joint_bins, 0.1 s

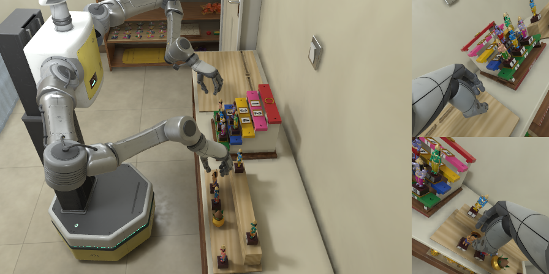R joints 50 84 -60 123 53 -54 58, 617 -368 128, 0 0 -100, 99 11 0, 28, tips 15 28 134, 25 72 135, 6 73 135, -11 73 131. L joints 76 63 -99 132 14 -59 97, 589 123 102, 20 -7 -98, -93 31 -21, 27, tips 15 -29 134, 25 -72 135, 6 -73 135, -11 -73 131. Torso joints 672. Base. Camera 605 -1189 1045, -2 73 -68, 100 4 1

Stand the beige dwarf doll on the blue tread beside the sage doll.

124 125 127 126 123 131 128 47 129 130 128 128 126 128 128 126 128 128 126 128 128 128 128 128 128 128 128 67 128 128 128 128 128 128 128 128 128 128 128 128 128 128 128 128
